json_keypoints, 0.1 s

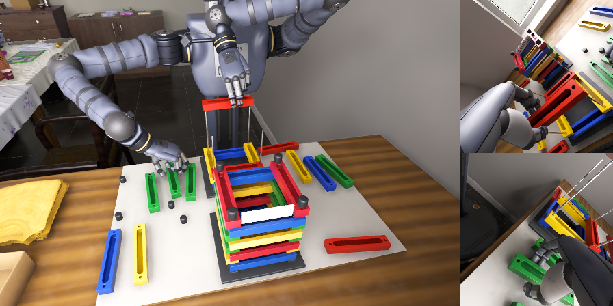R 424 -256 28, 0 0 -100, -12 99 0, 36, tips 15 21 124, 24 72 125, 6 72 126, -10 40 66, -22 39 60. L 387 -44 233, 0 21 -98, -100 1 0, 22, tips 15 -27 124, 23 -65 125, 6 -64 125, -10 -42 56, -22 -41 51. Base. Camera 1057 -193 564, -78 15 -61, 20 98 0
{"right": {"points": [423.9, -256.2, 147.8, 426.9, -284.2, 27.8, 420.2, -228.5, 27.8], "thumb": [15.1, 21.1, 124.4], "index": [23.6, 72.3, 125.2], "middle": [6.2, 72.3, 125.5], "ring": [-10.0, 40.2, 66.3], "little": [-21.6, 39.3, 59.7]}, "left": {"points": [387.0, -69.3, 350.2, 366.2, -44.2, 232.7, 408.6, -44.5, 232.8], "thumb": [15.5, -27.1, 124.4], "index": [23.5, -64.8, 125.2], "middle": [6.3, -64.4, 125.5], "ring": [-10.0, -42.2, 56.2], "little": [-21.7, -41.5, 50.8]}, "base": [0.0, 0.0, 0.000]}

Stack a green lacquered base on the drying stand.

{"right": {"points": [423.8, -256.6, 147.6, 426.9, -284.6, 27.6, 420.2, -228.7, 27.6], "thumb": [15.2, 21.0, 124.9], "index": [23.5, 72.3, 125.6], "middle": [6.2, 72.5, 125.6], "ring": [-10.0, 40.2, 66.4], "little": [-20.8, 39.4, 59.1]}, "left": {"points": [387.5, -68.9, 346.2, 373.8, -44.5, 228.7, 401.2, -44.9, 228.6], "thumb": [17.8, -51.1, 115.7], "index": [21.9, -53.0, 121.6], "middle": [6.1, -51.8, 120.6], "ring": [-10.5, -41.7, 56.8], "little": [-21.3, -41.5, 50.8]}}
